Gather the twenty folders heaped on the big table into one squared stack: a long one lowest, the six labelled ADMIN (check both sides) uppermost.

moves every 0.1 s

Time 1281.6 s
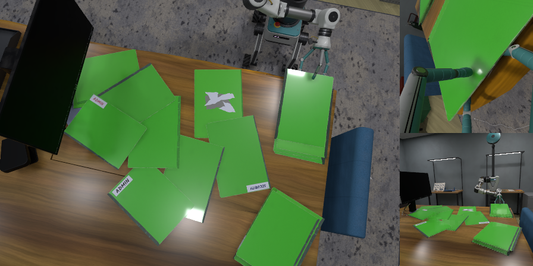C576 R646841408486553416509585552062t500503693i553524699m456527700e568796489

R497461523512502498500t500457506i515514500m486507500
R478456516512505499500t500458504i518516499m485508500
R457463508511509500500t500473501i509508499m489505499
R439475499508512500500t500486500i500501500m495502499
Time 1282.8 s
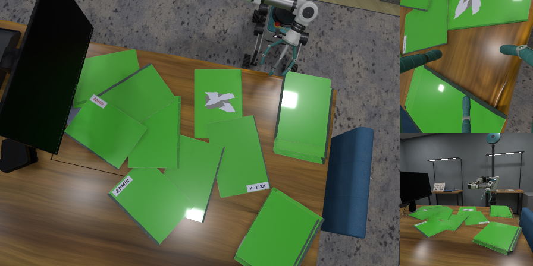C576 R587824409461572442533570564110t500447699i559534699m445532699e539782501

R422496489504514500500i496498500m504497500
R422495489504514499500i496497500m504497500e479484517
R422495490504514499500i496497500m504497500
R421495490504514499500i496497500m504498500
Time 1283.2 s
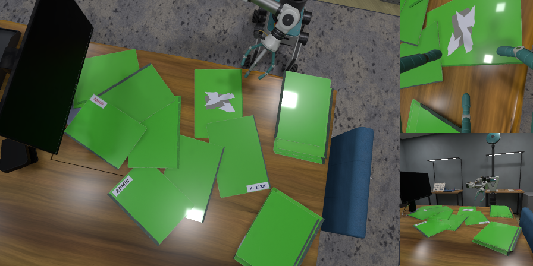C576 R559823405453575453544566561102t500447699i554531699m450528699e532777507

R422496490504514499500i496498500m504498500
R422496489504514499500i496498500
R422496489503514498500i496498500
R421495489503514498500i496498500
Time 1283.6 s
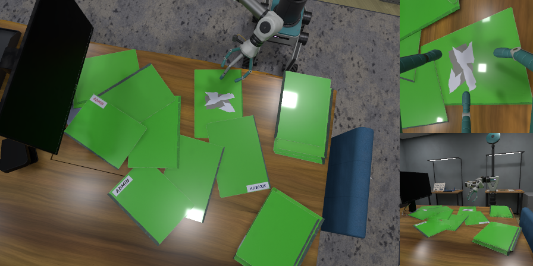C576 R532822402448578465555562556096t500447699i549529699m454526699e529774509

R421495489503514498500i497498500
R421495489503514498500
R422496490503514498500e513487483
R424495491502514498500e518485478
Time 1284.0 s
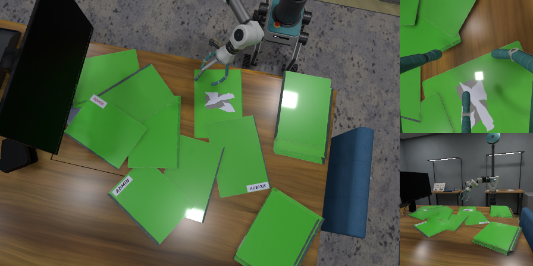C576 R505821399446581477566558548094t500447699i547527699m454526699e531771506

R431495491502512499500
R444496493501510499500
R461497495501507500500
R479498498
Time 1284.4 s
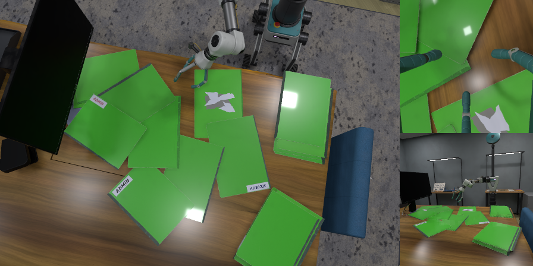C576 R484820396446583486573555541094t500447699i547527699m454526699e539767498

hold
hold
hold
R502500502
hold
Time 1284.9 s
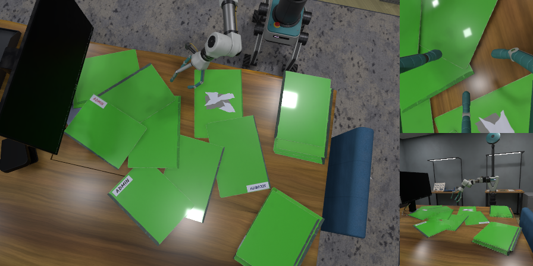C576 R481820396445582487573555540094t500447699i547527699m454526699e541766496

hold
B503500502
B510500507
B518500512
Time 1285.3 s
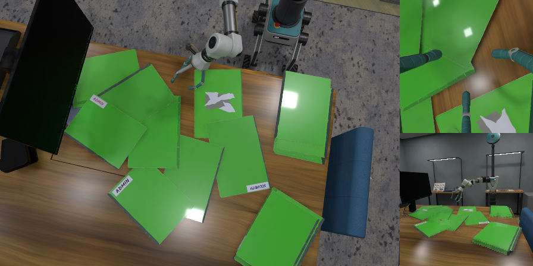C576 R483819393445582486573556541094t500447699i547527699m454526699e541766493

R502501500500500500500 B527501518
B534501523
B541501528
R502500501 B548502532
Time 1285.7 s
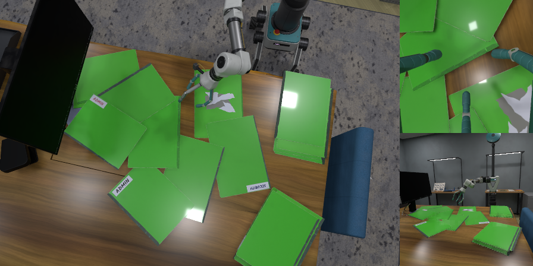C576 R493820367446582482570555546094t500447699i547527699m454526699e544766472

B554502536
B559503540
B563503543
B566503545
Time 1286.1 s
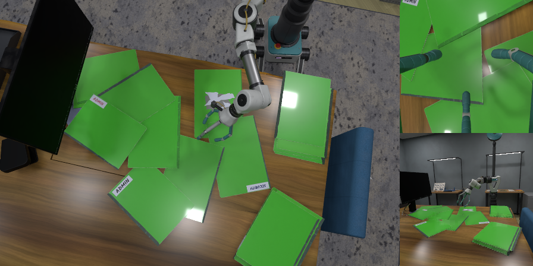C576 R514820324449582476564555554094t500447699i547527699m454526699e553766434

B567504546
B569504547
B569504548
B569503547
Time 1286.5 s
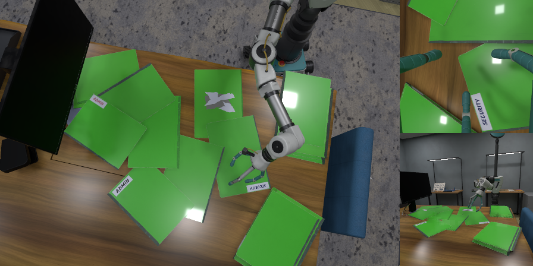C576 R548820276452582469555555562094t500447699i547527699m454526699e569766391

B567503545
B564503544
B560503542
B555503538
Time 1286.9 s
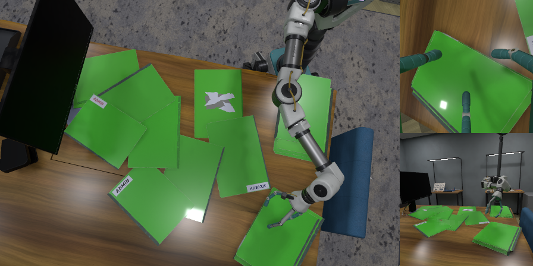C576 R584820236457582463546555569094t500447699i547527699m454526699e590766353

B550502534
B544502530
B537501526
B530501521
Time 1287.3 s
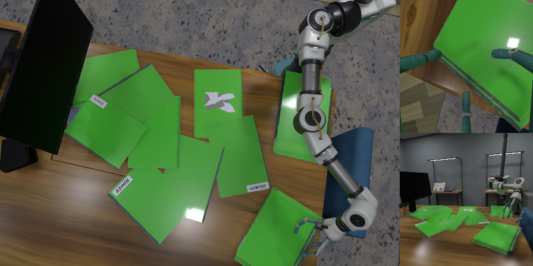C576 R613820212461582459540555573094t500447699i547527699m454526699e608766328

B522500515
B514500509
hold
hold
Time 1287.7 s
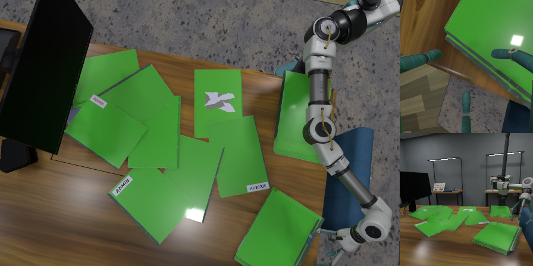C576 R623820204462582458537555574094t500447699i547527699m454526699e614766320

hold
hold
hold
R494511500497500503500
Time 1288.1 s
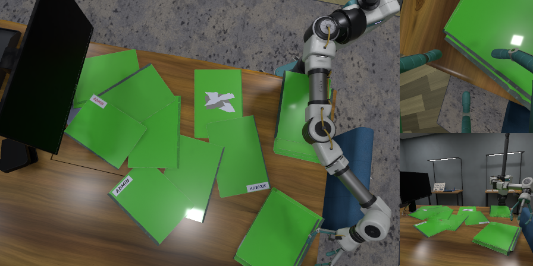C576 R623820204462582458537555574094t500447699i547527699m454526699e614766320

R487523499494499506500
R481538497492499509500
R481544495491499510500
R486546497
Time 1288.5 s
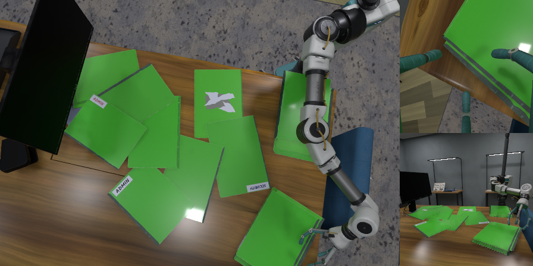C576 R617829202456575451532564570094t500447699i547527699m454526699e610773322

R492543499496499504500
R496534502
R497524504
R495514506
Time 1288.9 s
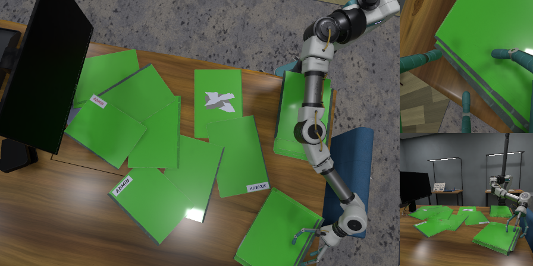C576 R615842202454572449529567568094t500447699i547527699m454526699e611780323

R491506508
R489502509
R489500509
R491500508
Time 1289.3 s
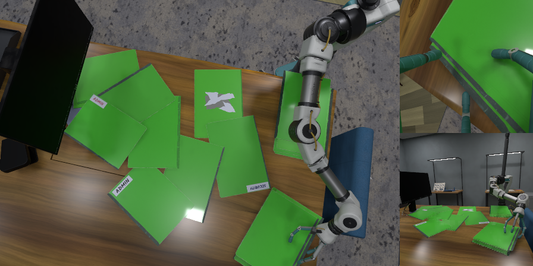C576 R611843204454572448529567568094t500447699i547527699m453526699e605781324

R493500506
R495499505
R498498503
R502494501
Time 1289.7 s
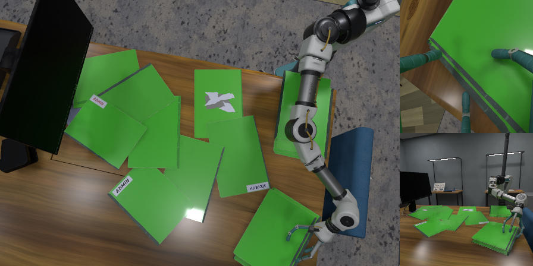C576 R609843205454572448529567568094t500447699i547527699m453526699e602781325

R505487499m502501501
R500475502
R490465508500501500500e483482500
R469471520500502500500m500499500e460484508
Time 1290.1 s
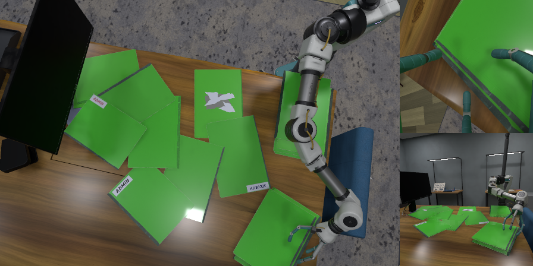C576 R609837205454572449529567568094t500447699i547527699m455527700e600778324

R451483531e442489517
R439495539500503500500e433494525
R435499542500503500500
R435499542500503500500
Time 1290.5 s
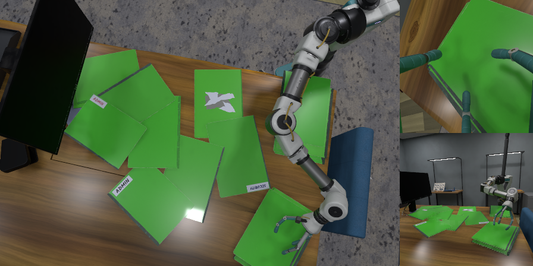C576 R591833216452572450531568567093t500447699i547527699m455526700e579775332

R434499542500503500500
R434499542500503500500
R435500542501503500500
R437499541501503500500
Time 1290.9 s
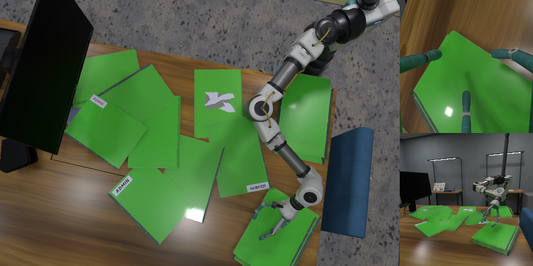C576 R568833230451572451533568566093t500447699i547527699m455526700e559772345

R440499539501503500500
R450499532500503500500
R463500525
R479500515
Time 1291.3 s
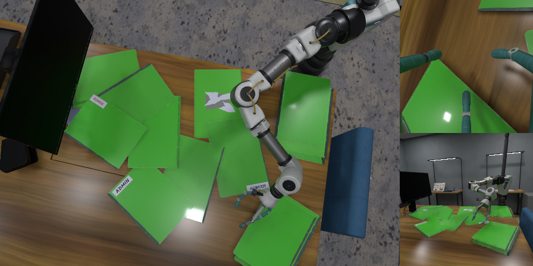C576 R550832241449572453535567565093t500447699i547527699m455526700e547768357

hold
hold
hold
hold
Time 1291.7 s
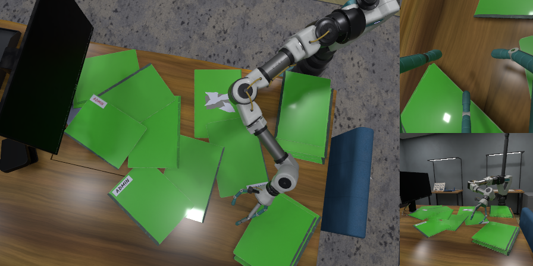C576 R548832243449572453535567565093t500447699i547527699m455526700e545767359

R501511501500501501500
R501522500
R502528500
R502525500
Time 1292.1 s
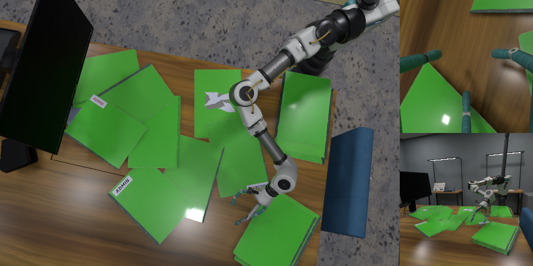C576 R548839242448572454535567565093t500447699i547527699m455526700e546769358

R506516499
R509508496e507502492
R511503494
R512500494
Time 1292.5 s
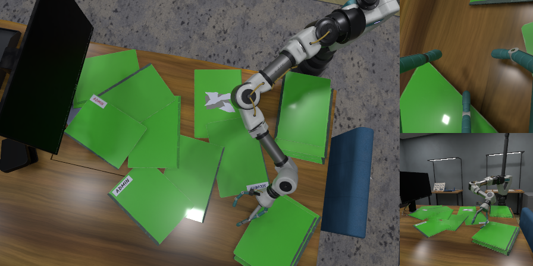C576 R550842241448572454535568565093t500447699i547527699m455526700e548770355

R512500495
R510500496m499501499
R507500496m498501499
R505500497
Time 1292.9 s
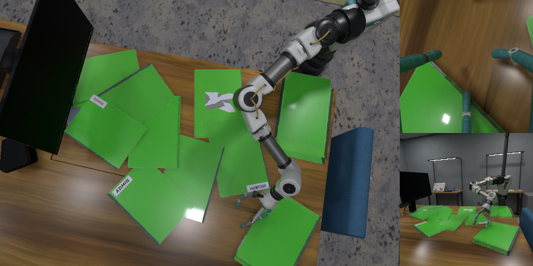C576 R553842239448572454535567565093t500447699i547527699m455526699e550771353

R502499500
R500497502m497502500
R497486504
R496474504m499501500
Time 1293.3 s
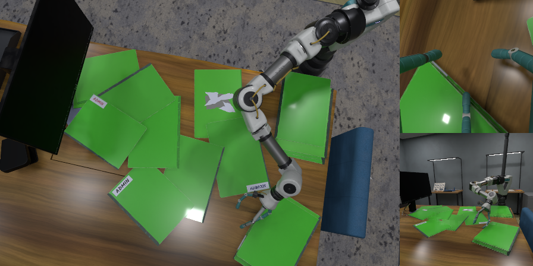C576 R553840239448572454535567565095t500447699i547527699m453527699e550771353

R496458504m501499500
R497449504
R498451503
R499459503
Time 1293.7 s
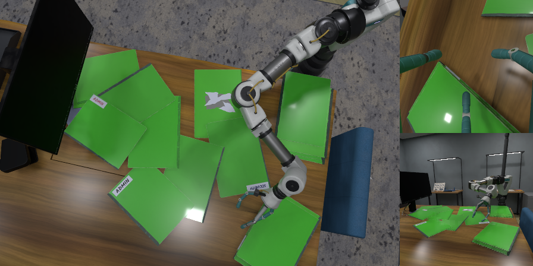C576 R552824240448572453535567565094t500447699i547527699m453527699e548767355

R499474502
hold
hold
hold
R501500501500500500500
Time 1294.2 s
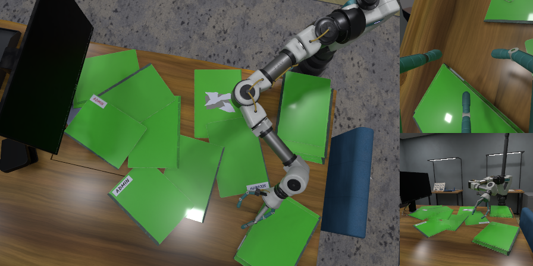C576 R552820240448572454535567565094t500447699i547527699m453527699e548766356

hold
R499500496499495498500t500494500i504503500m496503500
R496500487498486496500t500489500i509505500m491506500
R492501477497477492500t500485500i513508500m487508500
R491501469497470490500t500489500
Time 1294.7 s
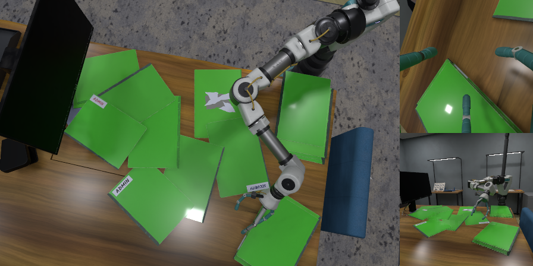C576 R551820235457573447530567568114t500436699i555532700m445532699e545765359

R490500467498468489500i505503500m495503500
R491499468498470490500
R493498476498477492500
R496498486498486495500
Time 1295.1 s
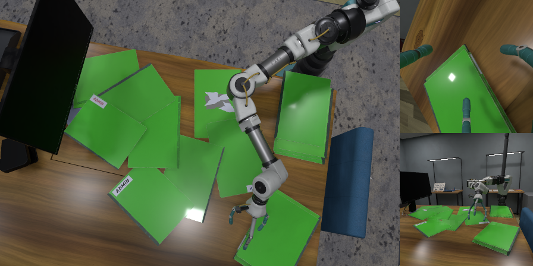C576 R550821224486576436513565575125t500431699i560535700m440535699e543763361

hold
hold
hold
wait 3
R502499502
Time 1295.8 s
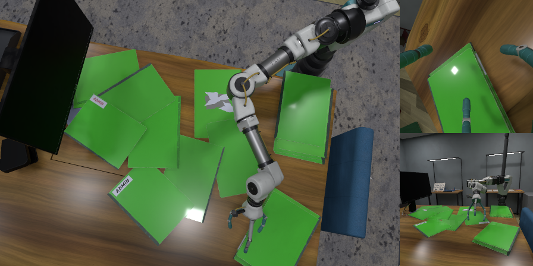C576 R550820222491575435510566575126t500431699i560535700m440535699e543763361

hold
hold
hold
hold
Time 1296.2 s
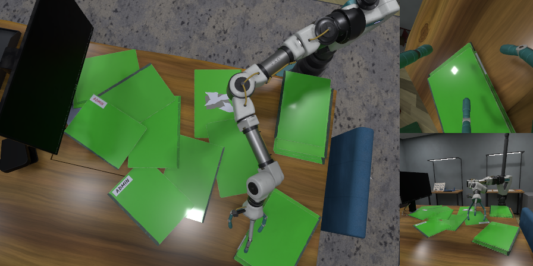C576 R550820222491576435510566575126t500431699i560535700m440535699e543763361

B499498498
B497492493
B494482486
B490472479
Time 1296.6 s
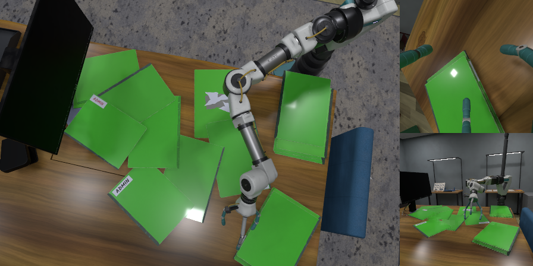C576 R539819226489575435512566574126t500431699i560535700m440535699e538763364

B486464472
B483457466
B479450460
B477447458
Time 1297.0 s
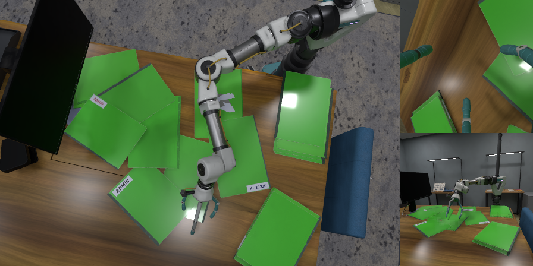C576 R494821240482576437520565573126t500431699i560535700m440535699e510763377

B477446457
B477445453
B476445452
B477445453
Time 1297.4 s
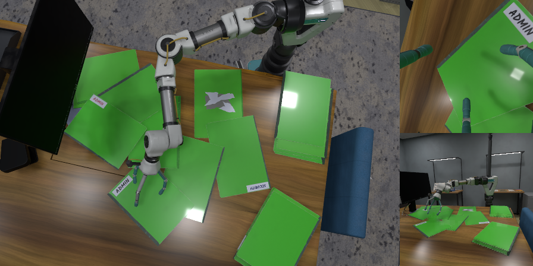C576 R438821269474576440531565569126t500431699i560535700m440535699e475763401

B478447456
B480451459
B482456463
B485462469
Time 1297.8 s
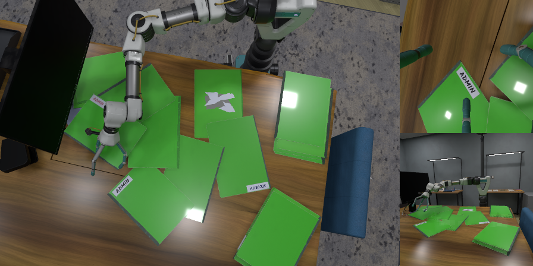C576 R395821299467576444539566565126t500431699i560535700m440535699e447763427

B488470475
B491478482
B495487489
hold
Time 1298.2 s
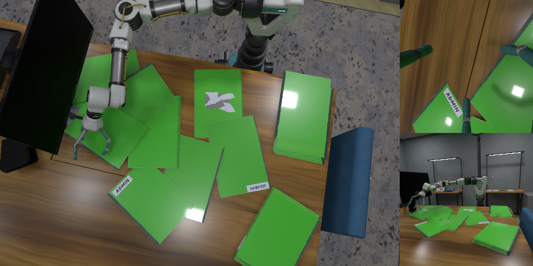C576 R379820312464575445542566563126t500431699i560535700m440535699e435763440

hold
R500511495 B500500500
R494526491
R488544485
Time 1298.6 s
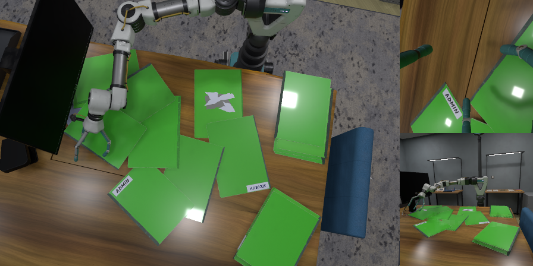C576 R379824309464575445542566563126t500431699i560535700m440535699e435764438

R486553481
R489549483
R493541489500500501500
R497530495
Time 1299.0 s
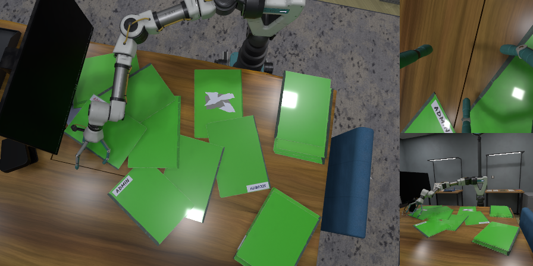C576 R375841304464576446542565563126t500431699i560535700m440535699e438770428

R500523498
R500514501
R502507501
hold
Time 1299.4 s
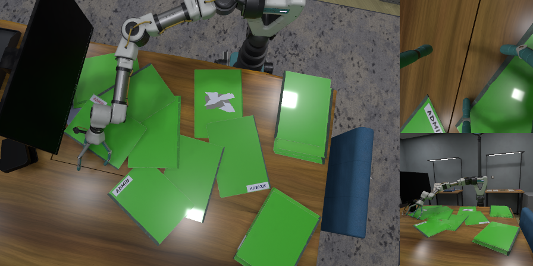C576 R375845303464576445541566563126t500431699i560535700m440535699e439773426

hold
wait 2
R500500501
R500500502
R502500505
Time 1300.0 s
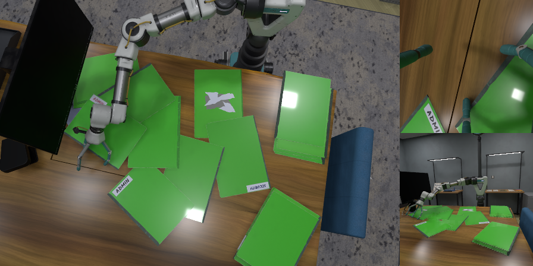C576 R375845303464576445542566563126t500431699i560535700m440535699e439773426

R505500508500499501500
R510500512500497501500
R516500514500495500500
R523500518500492500500
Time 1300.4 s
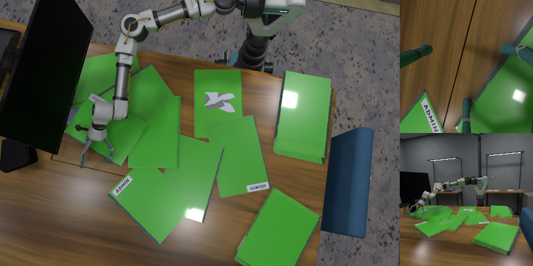C576 R378845307465575444539566565125t500431699i560533700m440535699e437772431

R529499521501489501500
R532499525501486501500i500502500
R533499528501485501500i500503500
R530498532500487501500
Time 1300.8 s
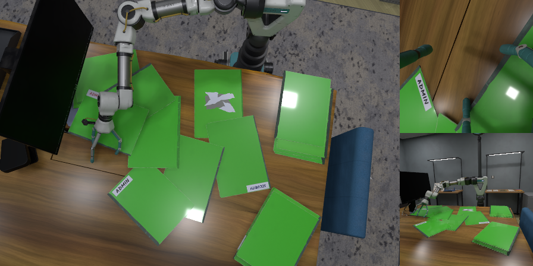C576 R388845315473575440527566570125t500431699i560534700m440535699e435767442

R527498535500489500500
R523497538
R519497538
R515498536
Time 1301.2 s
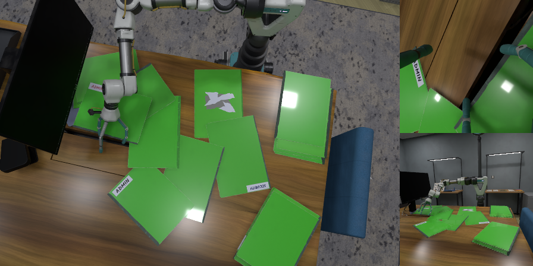C576 R396844327477575438522566572125t500431699i560534700m440535699e433760455

R513498533
R511499530
R511499529
R511500529e503489524
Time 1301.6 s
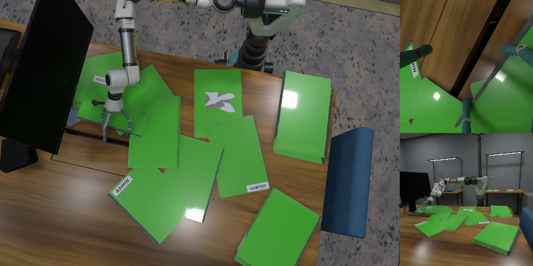C576 R399843337477575438522566572125t500431699i560534700m440535699e434755464

R511501529i501503499
R511501528
R510502529500500499500
R511502532
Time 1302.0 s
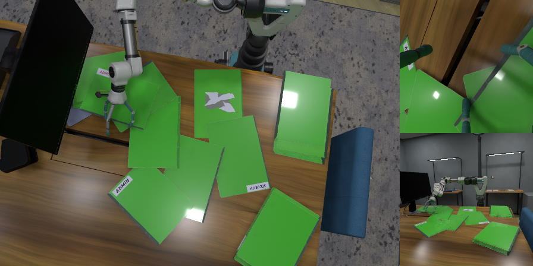C576 R402843346477575438522566572126t500431699i561534699m440534699e435751472

R513501536
R515501539i500503500
R515501541e511488533
R516501542m500501501
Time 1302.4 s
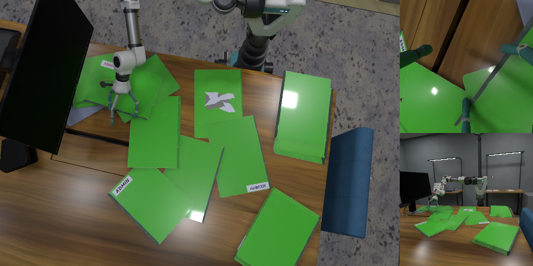C576 R406843359477575438522566572126t500431699i561534699m440534699e438746482

R515501542i499504501
R515501543
R515501543m500502500
R515500543
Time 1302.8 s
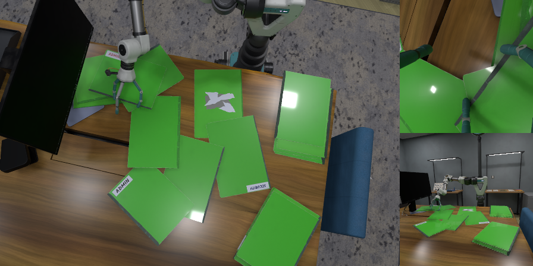C576 R411843373477575438522566572127t500431699i560535700m439535700e443743494

R515498542499500499500e520489534
R515499542499500498500e521489533
R514499542i500501500e522489532
R514500542m500499499e523488530
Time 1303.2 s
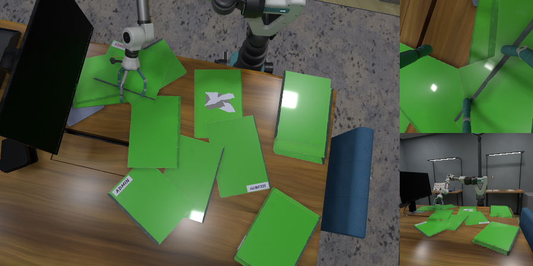C576 R415842387478575438523566572127t500431699i560537700m440536700e450741506

R515501542i500500499e524488529
R515500540i500499499m500499500e525489528
R514498537501500501500
R511493526
